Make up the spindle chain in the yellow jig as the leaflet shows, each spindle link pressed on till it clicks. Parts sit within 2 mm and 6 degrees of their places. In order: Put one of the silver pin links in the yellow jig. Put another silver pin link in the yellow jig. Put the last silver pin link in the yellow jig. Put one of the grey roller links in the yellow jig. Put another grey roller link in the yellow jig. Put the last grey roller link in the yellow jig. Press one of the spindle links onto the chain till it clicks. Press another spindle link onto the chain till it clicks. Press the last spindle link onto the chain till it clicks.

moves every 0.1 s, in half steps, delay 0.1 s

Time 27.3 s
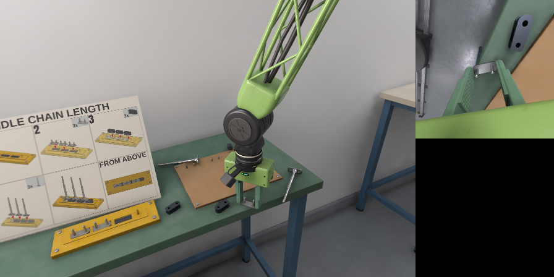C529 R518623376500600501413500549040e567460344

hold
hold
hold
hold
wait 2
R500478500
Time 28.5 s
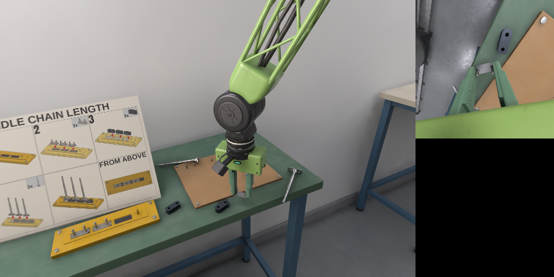C529 R511613375500600501409500542030e569455339

R377498486500458500500
R376498485498458501500
R376500485499458503500
R375502486501458502500
R375500486501460502500
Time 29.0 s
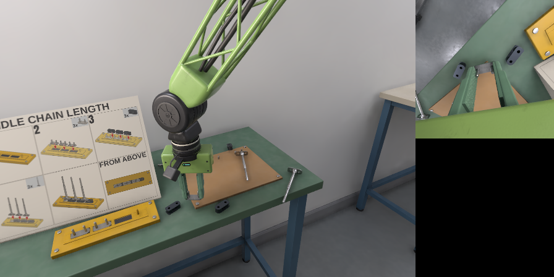C529 R480610371501600500400501506030e554467334

R377502486498460501500
R382502486499460503500
R389506486501464502500
R405510487501472502500
R422518492500482500500
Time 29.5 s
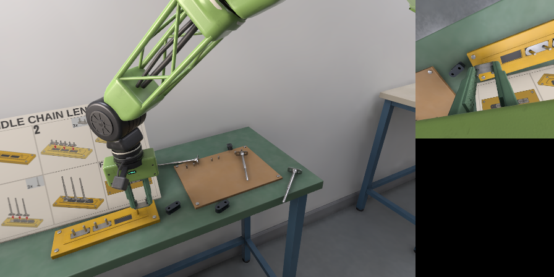C529 R448611368501600500405501470030e538486330

R453528495
R479536497499498503500
R497524502499500503500
R501508502
hold
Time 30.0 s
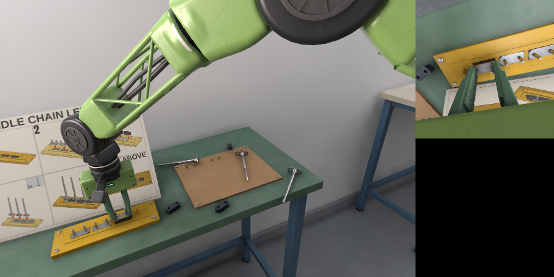C529 R437617367500600500407500462030e531497330

hold
R500506500503500501500
R500510500506500501500
R500512500
R500512500
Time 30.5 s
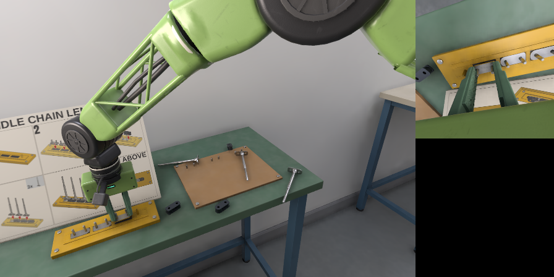C529 R437618366500600502407500462030e530497329

hold
R502504499
hold
R500500500
R500500500500500500510
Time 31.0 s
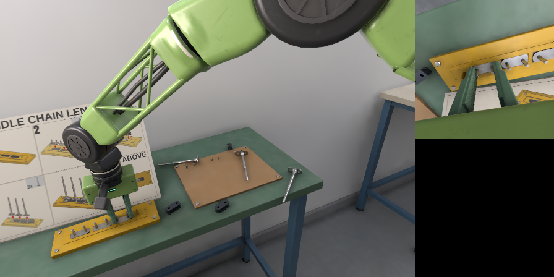C529 R437620366499600502407500463030e530498329

R500500500500500500508
hold
hold
R500496500
R503478501
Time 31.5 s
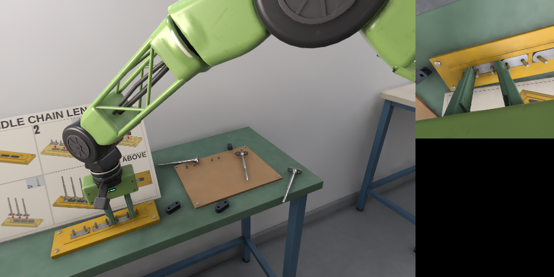C529 R437620366500600502407500462038e530498329

R508460502500504500500
R534456504500516500500
R562468506500530500491
R587478511498546501500
R600488512498558501500
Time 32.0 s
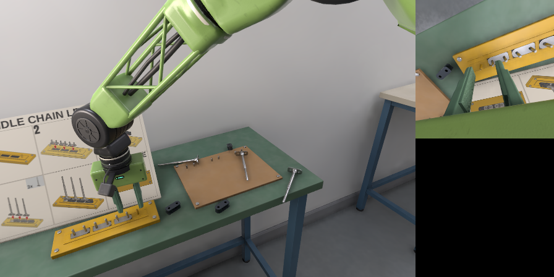C529 R446611368499600503403500478038e536488329

R608496514497566499500
R613498513497568499500
R614500515497570499500
R614500515499568498500
R608500514499566498500
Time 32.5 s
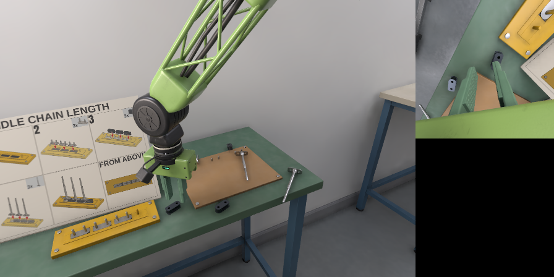C529 R475611371499600501408499538029e551470333

R600504512499560498500
R584510511499550498500
R569518509499538498500
R548524506499522498500
R527528504500508500500
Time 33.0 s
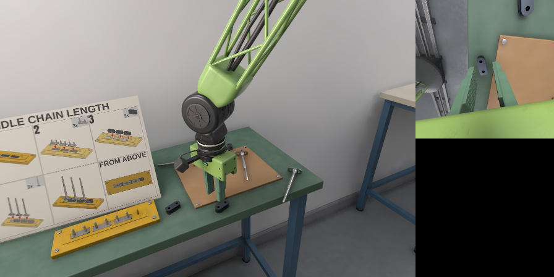C529 R499614374500600500435500576029e562461338

R510522500500502500500
hold
hold
hold
R500516500500500500494
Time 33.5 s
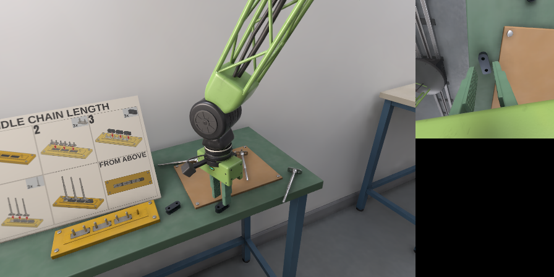C529 R500617374500600500436500577029e562462339

R500532500500502500500
R498538501
R500530500
R500518500
hold
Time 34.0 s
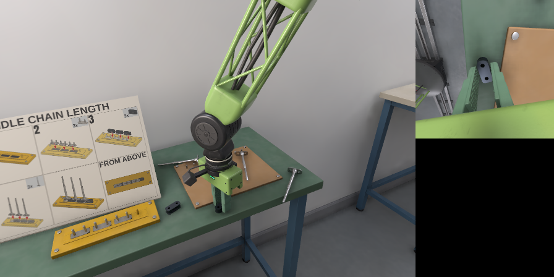C529 R500624374500600500437500577023e559466341

hold
R500498500500500500487
R500500500
hold
hold
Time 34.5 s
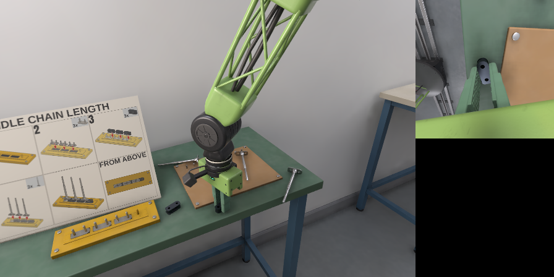C529 R500624374500600500437500577017e558466341

hold
hold
R499476498500498500500
R493452497500494500500
R475442495500476500500
R451456492500456500500
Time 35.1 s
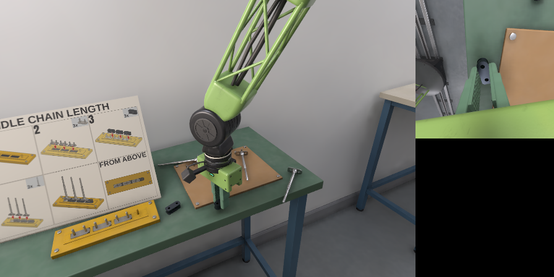C529 R499617374500600500434500575017e561462338

R432472488500434500500
R422480485500418500500
R418492486500410500500
R417498484500410500500
R417500484500410500500
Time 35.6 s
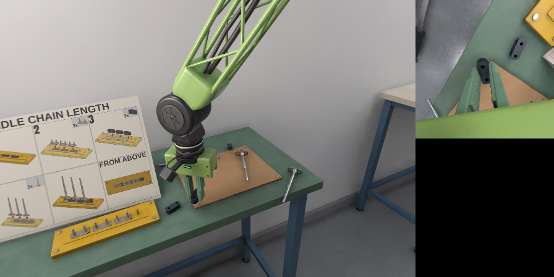C529 R482611371500600500403500524017e555466334

R417502484500410500500
R417502484500410500500
R417500484499410503500
R418500486499410503500
R421500486500412500500
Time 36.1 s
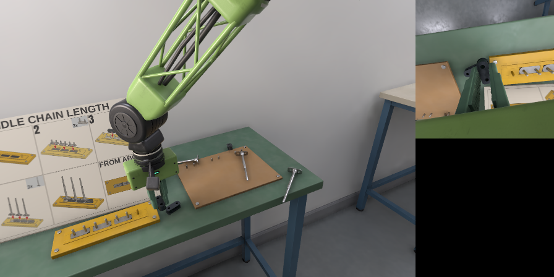C529 R460611367500600500417500444017e544477330

R421502486500414500500
R421502486500414500500
R419500484501412502500
R419500484501412502500
R422502485500418500500
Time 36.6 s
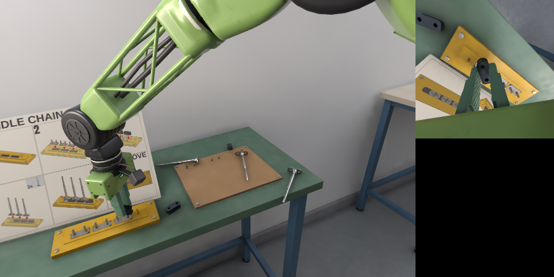C529 R439612363501600500484500401017e533492327

R426504487500432500500
R436508488498452501500
R453512491499474503500
R469516494501490502500
R484510498
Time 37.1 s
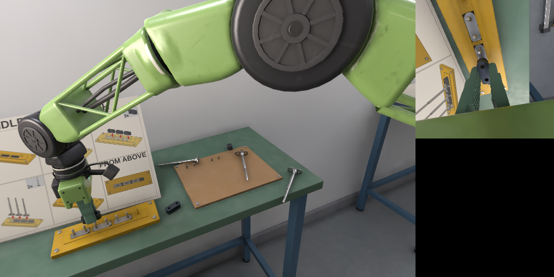C529 R421613360500600500536500407017e523509325

R496504501500500500500
R500500500
hold
hold
hold
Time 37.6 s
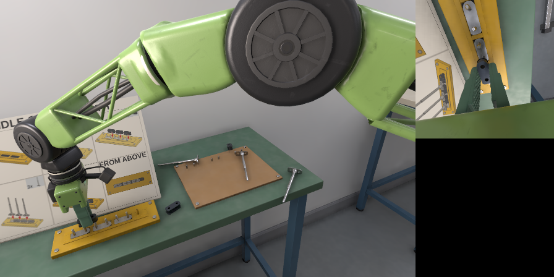C529 R419614359500600500537500407017e522511325

R500500500500502500500
R500502500499504498500
R500506500499504498500
R500512500
R500512500
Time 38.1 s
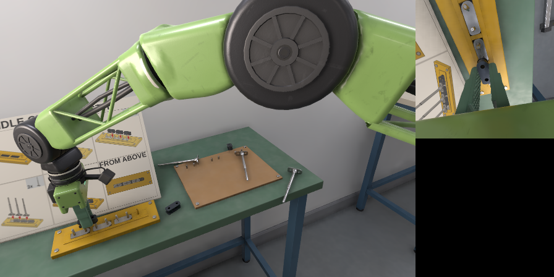C529 R419615359501600500535499406017e522512325

R500512500
R500510500
R500510500
R500512500
R500512500
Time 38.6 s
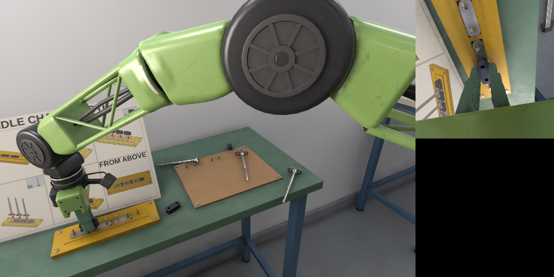C529 R419618359501600500535499406017e521514325

R500510500
R500506500
R500504500
hold
hold
R500500500500500500510
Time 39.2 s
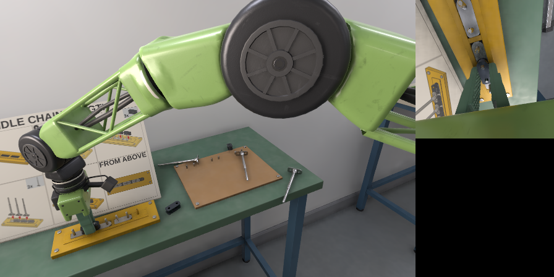C529 R419620359501600500535499406017e521515325

R500500500500500500507
hold
hold
R500496500
R503476501
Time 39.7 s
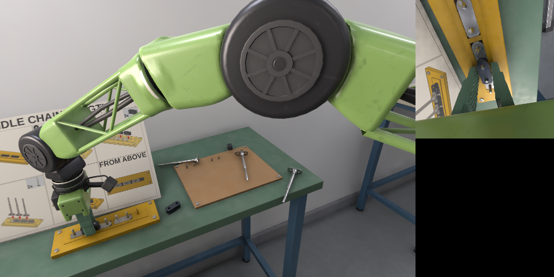C529 R419620359501600500535499406024e521515325

R508454504500502500500
R539450519498510501500
R575462539497520499500
R601478553496536498500
R607492555495548496507
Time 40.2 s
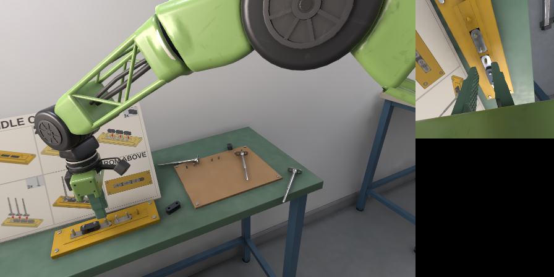C529 R430611365501600499525498403024e527503328

R613498556494554494500
R616496557494556494500
R617498559494558492500
R618500560494558492500
R614500568494556492500
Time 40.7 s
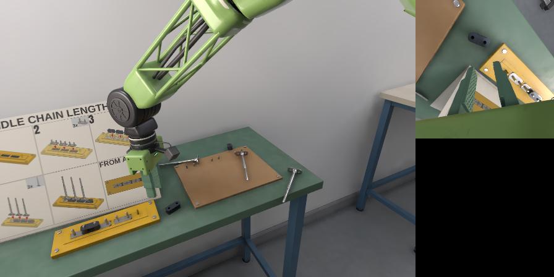C529 R460610380503600493474494404031e543485339

R608498577496556491500
R595500588496558491500
R587500596495558489500
R576500605497556488500
R568502611497556488500
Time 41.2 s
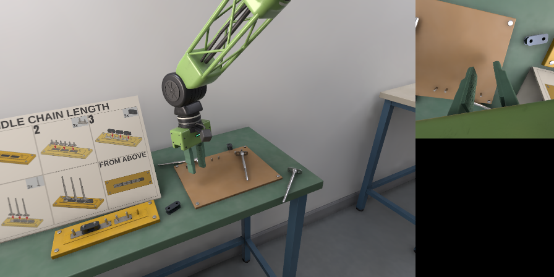C529 R487610403505599486428494431031e557478355

R563500614497556488500
R563498614498556487500
R561502611498554487500
R559502605499550488500
R552506595499538491500
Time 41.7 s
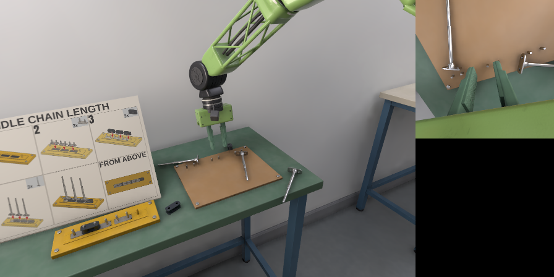C529 R503610432508598480403503475031e567485375

R544514579500526493500
R531522556
R518528534502504499500
R507520514500502500500
R503508505
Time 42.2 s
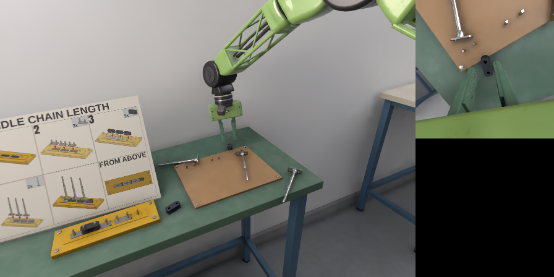C529 R512615448508597478401507491031e573494387

hold
hold
R498516497499500498494
R495532496
R496540498
